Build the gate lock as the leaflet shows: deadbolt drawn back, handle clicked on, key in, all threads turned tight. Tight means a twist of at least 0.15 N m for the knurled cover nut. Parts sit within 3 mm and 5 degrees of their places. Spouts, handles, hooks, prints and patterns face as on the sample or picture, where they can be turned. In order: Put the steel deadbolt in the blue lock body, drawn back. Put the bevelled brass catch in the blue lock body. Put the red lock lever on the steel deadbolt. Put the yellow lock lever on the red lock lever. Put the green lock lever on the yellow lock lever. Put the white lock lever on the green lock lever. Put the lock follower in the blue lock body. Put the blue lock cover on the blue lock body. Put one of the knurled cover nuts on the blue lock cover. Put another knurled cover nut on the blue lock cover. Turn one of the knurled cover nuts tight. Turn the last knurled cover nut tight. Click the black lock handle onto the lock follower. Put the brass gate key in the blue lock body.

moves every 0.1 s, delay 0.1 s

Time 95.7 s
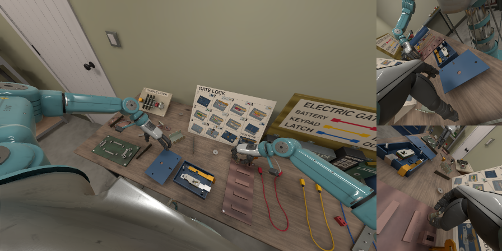C548 R561642317500600501419499559022t515528625i521565625m504565625e604576240 L460630332500600500407500537096t516513623i522394624m504393626e391547306

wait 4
Rt500501500i500501500
Rt500506500i500496500m500496500
hold
Rt500506500m500495500
Rt500505500i500496500m500495500
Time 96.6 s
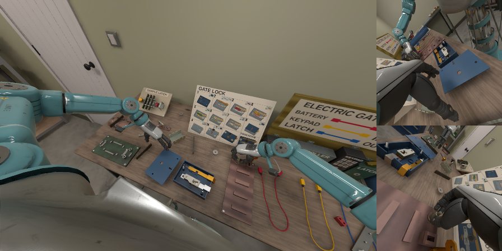C548 R561642317500600501419499559016t515532625i521563625m504563625e604576240 L460631332500600500407500537096t516513623i522394624m504393626e391547306

Rt500505500i500496500m500495500
Rt500505500i500496500m500495500
Rt500505500i500496500m500495500
Rt499500500i500496500m500501500
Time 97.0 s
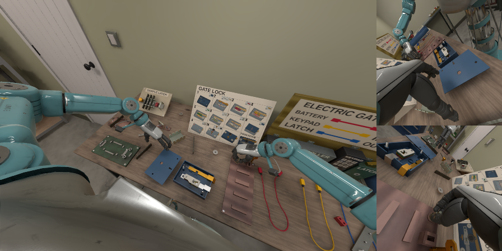C548 R561642317500600501419499559006t516537625i521558625m504558625e604576240 L460631332500600500407500537096t516513623i522394624m504393626e391547306

Ri500495500
Rt500507498i500499499m500497499
Rt501512496i499498498m500495498
Rt501513496m500494498
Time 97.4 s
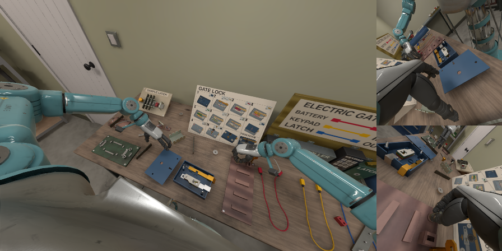C548 R561642317500600501419499559004t515537625i521555625m504558626e604576240 L460631332500600500407500537096t516513623i522394624m504393626e391547306

R500496500t501510497i500497499
R500490500i500496499
R494482498t500508498i500495499
R484477495t499507498
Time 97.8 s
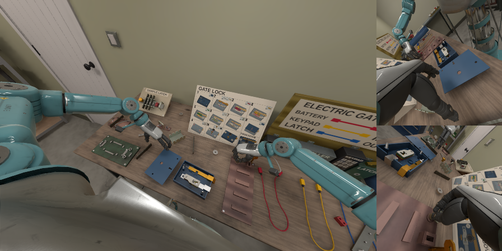C548 R561641317500600501419499559002t517540624i521556625m504558626e605575239 L460631332500600500407500537096t516513623i522394624m504393626e391547306

R471481491500499500500
R458490487499497500500
R451498484499497500500t499509496m501494497e493502508
R449500483500497500500t499510496i499495498m501493497
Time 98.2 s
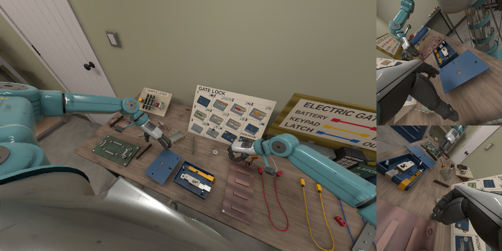C548 R550634314500600501418500558002t516540625i521555625m504558626e605573240 L460630332500600500407500537096t516513623i522394624m504393626e391547306

R450500483500497500500t499509497i499496498
R450500482500497500500t499510497i499495498
R450500483500497500500t498508498i500497499m500494498
R449500483
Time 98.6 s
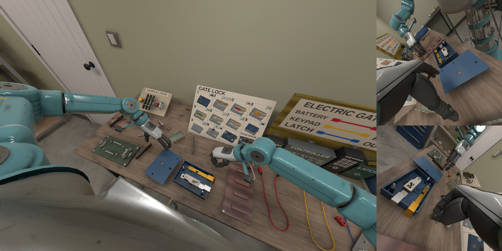C548 R530633307500600500416500555001t516540624i521555625m504557626e600576244 L460630332500600500407500537096t516513623i522394624m504393626e391547306

R453503485500498501500
R459508487500498501500m501494497
R473513490500498500500
R487514495
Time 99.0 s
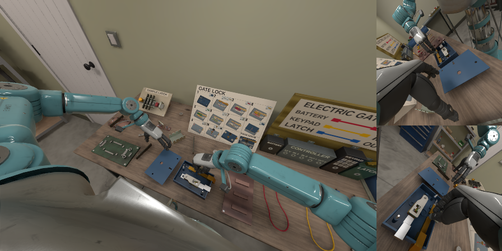C548 R510635300500600500415500552001t516540625i521555625m503558626e591581248 L460630332500600500407500537096t516513623i522394624m504393626e391547305

R496511498
R499506500
hold
R500500500
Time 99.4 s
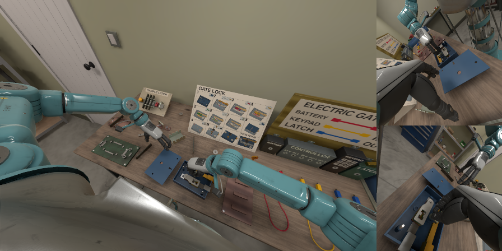C548 R507639299500600500414500551001t516540625i521555625m504558626e587584248 L460630332500600500407500537096t516513623i522394624m504393626e391547305

hold
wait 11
Rt498507497i499498499m501493496
hold
hold
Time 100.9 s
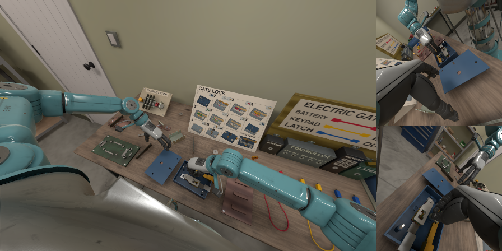C548 R507640299500600500414500551001t516540625i521555625m504558626e587584248 L460630332500600500407500537096t516513623i522394624m504393626e391547305

hold
hold
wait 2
R500500500500499500500
R501502500502496500500
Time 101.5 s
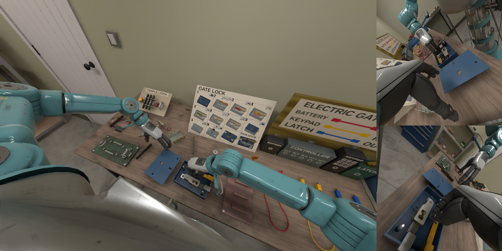C548 R507640299500600500414500551002t516539624i521555624m504557625e587584248 L460630332500600500407500537096t516513623i522394624m504393626e391547305

R501503499504492501500
R502505499505490501500
R502505499504491501500
R501506500503494501500
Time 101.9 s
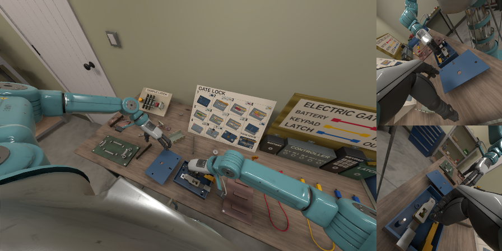C548 R507641299499600506409496541002t516539624i521555624m504557625e588583248 L460630332500600500407500537096t516513623i522394624m504393626e391547306

R501506500
R500504500
hold
hold
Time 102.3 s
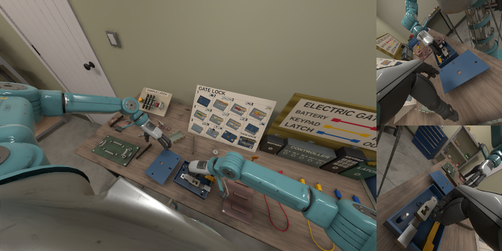C548 R507643299498600508407495538002t516539624i521555624m504557625e589584247 L460630332500600500407500537096t516513623i522394624m504393626e391547306

hold
hold
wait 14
Rt497508498i500499500
hold
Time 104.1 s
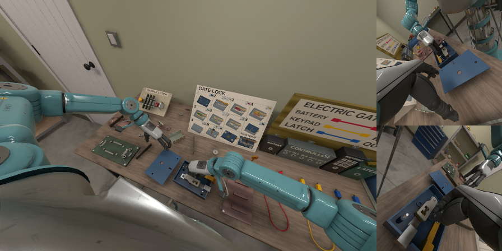C548 R507643299498600508407495538002t516539624i521555624m504557625e589584247 L460630332500600500407500537096t516513623i522394624m504393626e391547305

hold
hold
hold
hold
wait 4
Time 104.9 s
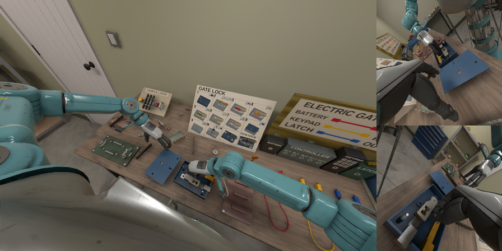C548 R507643299498600507407495538002t515540625i521555625m504558626e589584247 L460630332500600500407500537096t516513623i522394624m504393626e391547306

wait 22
Rt499508497m500492497
hold
hold
hold
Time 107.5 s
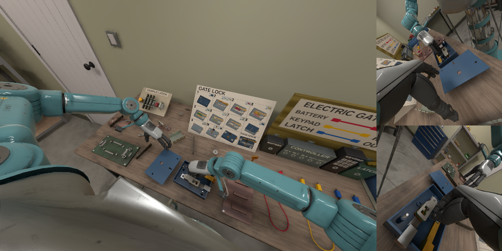C548 R507643299498600507407495538002t515540625i521555625m503558626e589584247 L460630332500600500407500537096t516513623i522394624m504393626e391547305

hold
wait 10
Lt502496501i500498499m500497499
Lt500507497i501485493m500487497
Lt500512495
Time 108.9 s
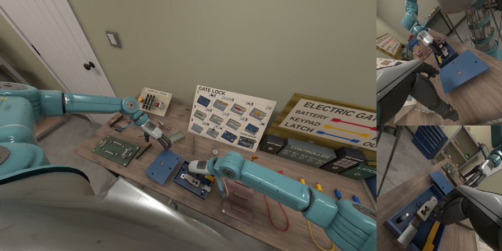C548 R507643299498600507407495538001t515540625i521555625m503557626e589584247 L460630332500600500407500537096t517512623i522391623m504390625e391547305

Lt499513495i501489495
hold
hold
hold
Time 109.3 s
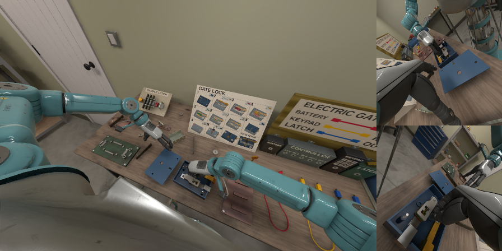C548 R507643299498600507407495538001t515540625i521555625m503557626e589584247 L460630332500600500407500537096t516524618i523380617m504381623e391547305

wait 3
Rt499504499i500499500m501496498
Rt500499500i500499500m500499500
Ri500501500m500501500
Rt500499500i500502500m500502500
Rt500498500i500504500m500503500
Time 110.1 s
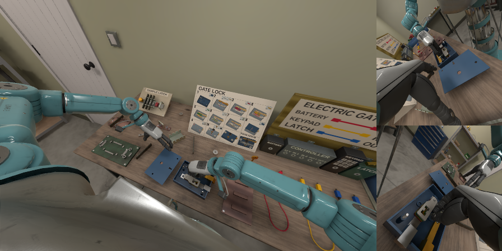C548 R507643299498600508407495538004t516538625i521555625m503558626e589584247 L460630332500600500407500537096t516525618i523380618m504380623e391547305

Rt500497500i500504500
Rt500493499i500507500m500505499
Rm501503499
Ri500503500m501501499
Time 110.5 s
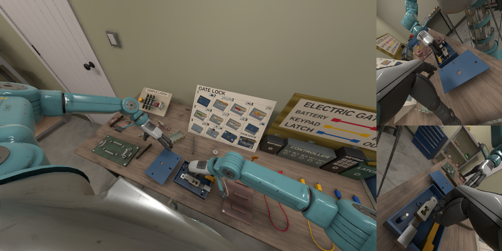C548 R507643299498600508407495538011t516535625i521560625m503562626e589584247 L460630332500600500407500537096t516525618i523380618m504380623e391547306

hold
R500497500i500499500 L501501497500501500500
R500491500 L503502492500503500500
R501481500 L506505482500507499500
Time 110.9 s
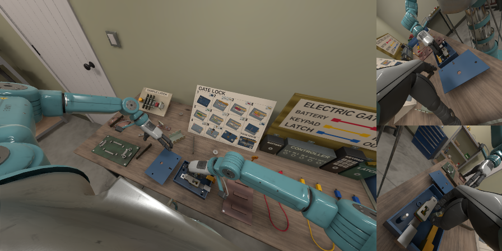C548 R507643299498600508407495538017t516531624i521563625m504563625e589584247 L460630331500600500407500538096t516525618i523380618m504380623e391547305

R503472499499501500500 L509509471499511498500e503501503
R513470497499504499500 L511512465499513498500
R529477495499509500500 L513512463499514498500
R543485493498514500500 L511513468499512499500
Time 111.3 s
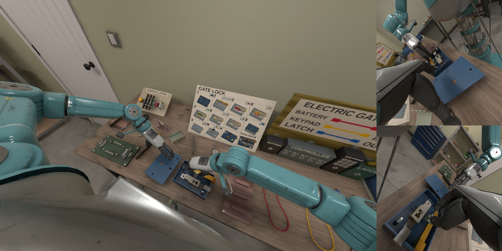C548 R509633298498600507408496540017t516531624i521562625m504563625e593580248 L464634321502600499413502550096t516525618i523380618m504380623e392547306

R549491491498516500500e534490471 L507512479499508499500
R551493490498516500500 L503509490
R551493491498517500500 L501504497
R551494491497517500500
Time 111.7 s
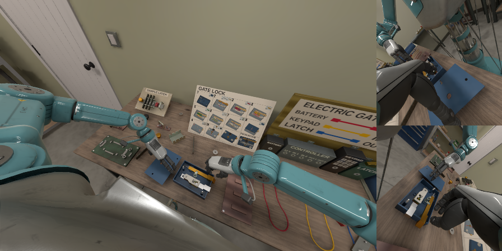C548 R528628295499600505419496558017t516531624i521562625m504563625e606576236 L467639312503600498420504560096t516525618i523380618m504380623e395550308

R551494491497516500500
R549494491498515500500 L500500500
R545494492498514500500
R536496493498512500500
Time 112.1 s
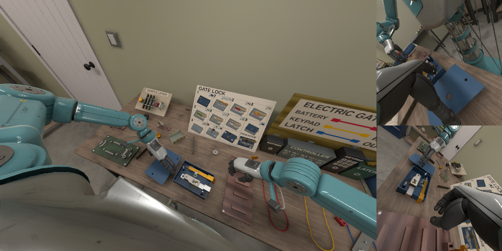C548 R549625291500600502435498576017t516531624i521562625m504563625e617571221 L467639312503600498420504560096t516525618i523380618m504380623e395550308

R524497496499508500500
R513498498500505499500
R506499499
hold
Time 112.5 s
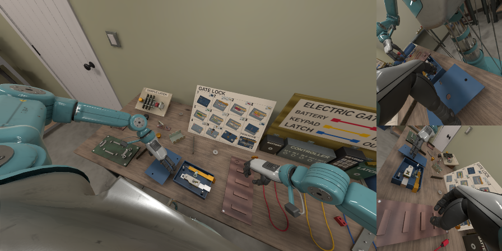C548 R561624289500600501445499584017t516531624i521562625m504563625e620568214 L467639312503600498420504560096t516525618i523380618m504380623e395550308

hold
hold
Rt499493500i500507500m500507500 L500504500500501500500
Rt499488500i500512500m500512500 L500508501
L500512501
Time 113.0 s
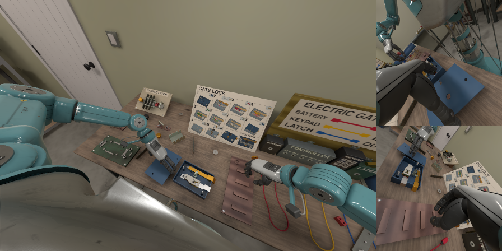C548 R561624289500600501446500584019t515530624i521563625m504564625e621568213 L467639312503600498420504560096t516525618i523380618m504380623e395551308

L500513502500501500500
L500512501
L500508500
L500505500
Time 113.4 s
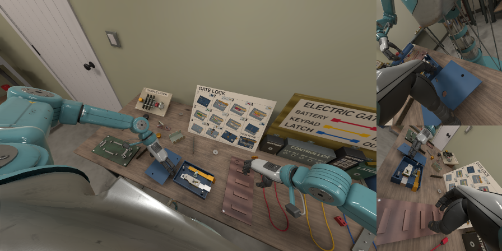C548 R561624289500600501445500584040t514519624i521574625m504575625e621568213 L467644312503600497421504561096t516525618i523380618m504380623e397553310

hold
hold
hold
Lt500492504m500513504
Lt499485506m500514504
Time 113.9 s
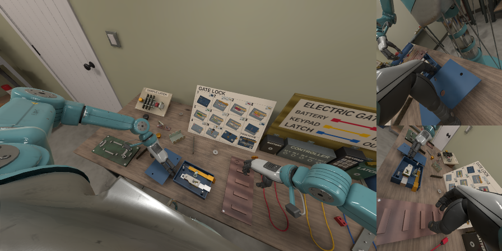C548 R561624289500600501445500584041t514519624i521574625m504575625e621568213 L467646312503600498421504561096t516524618i523380618m504381623e398554310

Lt497484505m500514503
Lt498486503m500514502
Lt497492501m500514502
Lt499495501
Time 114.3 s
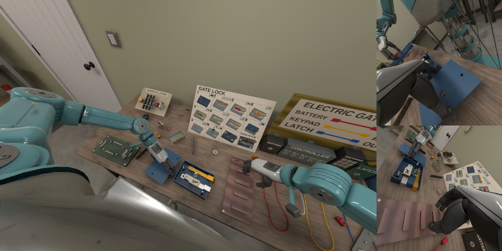C548 R561624289500600501445500584041t514519624i521574625m504575625e621568213 L467646312503600498421504561096t514512622i523380618m504392626e398554310

Lt501496501
Lt502494502m500511501
Lt501492502
Lt497491502m500509501
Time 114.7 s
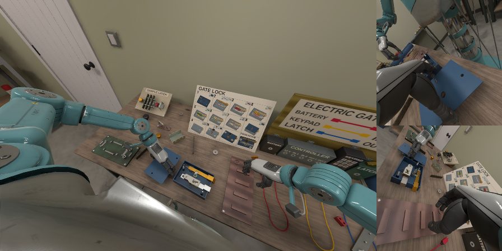C548 R561624289500600501445500584041t514519624i521574625m504575625e621568213 L467646312504600498421504561096t515515621i523380618m504395627e398554310

hold
hold
L500493500
L501485500
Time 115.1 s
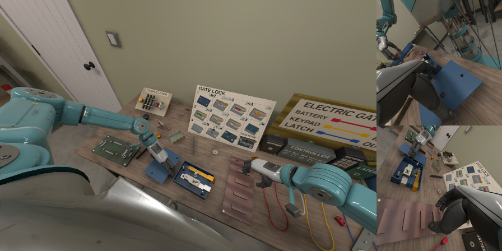C548 R561624289500600501445500584041t514519624i521574625m504575625e621568213 L467645312504600497421504561096t513515621i523380618m503395627e398554310

L505479499500505500500
R500500500 L508479496500511500500
L513485495500515500500
L515492494500518501500
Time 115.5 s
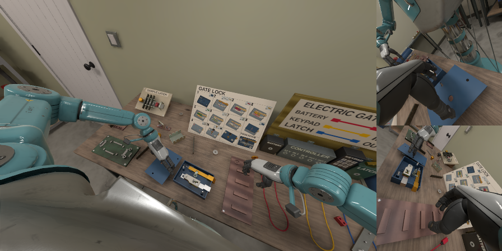C548 R561624289500600501445500584041t514519624i521574625m504575625e621568213 L470637311503600497430504571096t512506623i523380618m504404628e398552311

L516497493499519501500e524503517
L516499493499519500500e526503517
L516500494500519500500
L516500494500519500500
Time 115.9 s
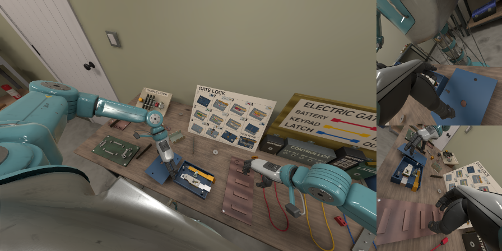C548 R561624289500600501445500584041t514519624i521574625m504575625e621568213 L476636308502600496448505586096t512506623i523380618m504404628e406553316

L516500493500519500500
L516500493500519500500
L516499494500519500500
L516499494500518500500
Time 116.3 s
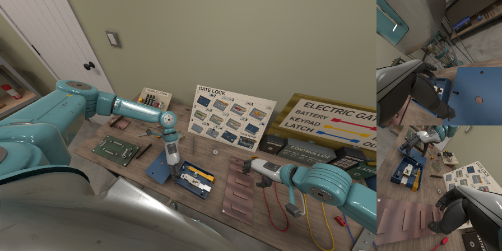C548 R561623289501600501445500584041t514519624i521574625m504575625e621568213 L482636305501600496474505596096t512506623i523380618m504404628e417555321

L516500494500518500500
L515500493500519500500e532501508
L516499493499519500500
L516499494499519500500
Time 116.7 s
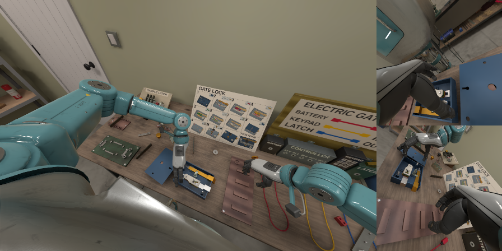C548 R561623289501600501445500584041t514519624i521574625m504575625e621568213 L489636303500600495501505600096t512506623i523380618m504404628e429557325

L516500493500519500500
L515500493500519500500
L516500493500518500500
L516500494500518499500
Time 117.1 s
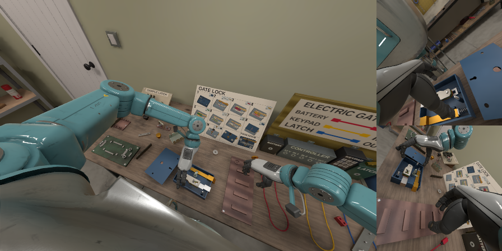C548 R561623289501600501445500584041t514519624i521574625m504575625e621568213 L495636300498600495528506596096t512506623i523380618m504404628e442558326

L516500494500519499500
L515501493500519500500e532500497
L513504494500515500500e528500496
L509506496500511500500
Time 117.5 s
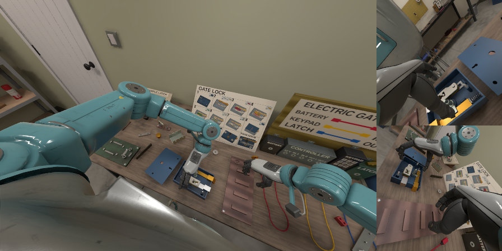C548 R561623289501600501445500584041t514519624i521574625m504575625e621568213 L502636297498600495552505585096t512506623i523380618m504404628e455559325

L504504498500506500500
L501502499
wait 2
Lt504507499m501486498
Lt505513497
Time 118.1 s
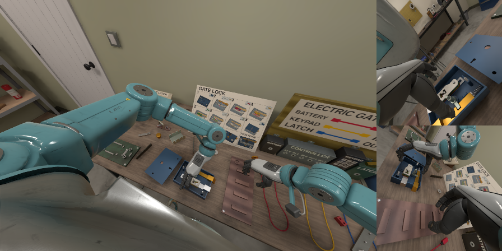C548 R561624289500600501445500584041t514519624i521574625m504575625e621568213 L503638297497600495558505581096t512506623i523380618m504404628e461560324

Lt504513497m500486498
Lt501511496m500486496
Lt500507497
Lt500505498
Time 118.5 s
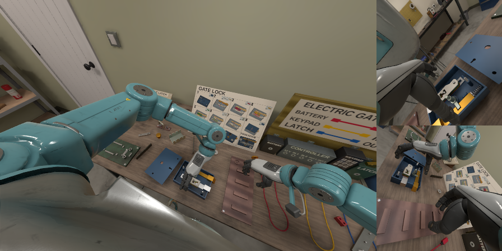C548 R561624289500600501445500584041t514519624i521574625m504575625e621568213 L503638297497600495558505581096t516520620i523380618m504384625e460560324

Lt500502499
hold
Lt500502499
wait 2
L496500502500495500500
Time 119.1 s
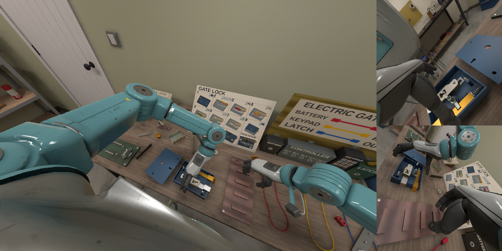C548 R561624289500600501445500584041t514519624i521574625m504575625e621568213 L503638297497600495558505581096t516524618i523380618m504380623e460560324

L491500504500489500500
L487500506500485500500
L485500506500483500500
L484500506500481500500
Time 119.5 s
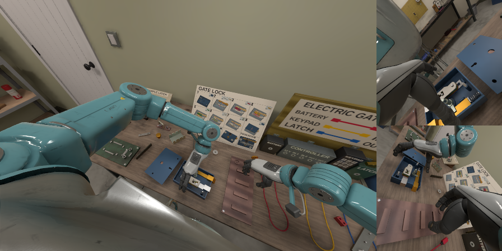C548 R561624289500600501445500584041t514519624i521574625m504575625e621568213 L500638298498600495547505588096t516525618i523380618m504380623e454560325

L484500506500481500500
L484500506499481500500
L484500507499481500500e468496499
L484500507500481500500e469494498
